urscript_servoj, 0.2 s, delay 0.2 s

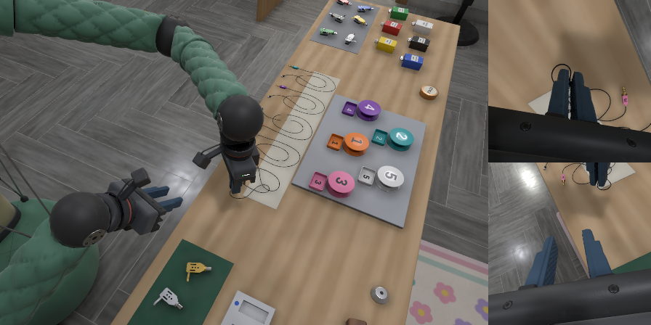R joints 40 15 -45 113 -124 74 -10, 696 167 103, 21 76 -61, 97 -26 1, 31. L joints 56 46 -52 101 72 -102 89, 793 282 56, 0 -8 -100, -69 72 -6, 5. Torso joints 562. Camera 990 -132 739, -24 56 -79, 90 43 3
servoj([0.7015, 0.2605, -0.7779, 1.9758, -2.1647, 1.2923, -0.1768]) # right
rq_move(183) # right
servoj([0.9833, 0.8031, -0.9080, 1.7647, 1.2587, -1.7789, 1.5534]) # left
rq_move(244) # left
set_torso([0.562])

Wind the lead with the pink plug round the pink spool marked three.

servoj([1.0534, 0.8475, -0.9893, 1.7499, 1.2294, -1.6844, 0.7118]) # left
rq_move(255) # left
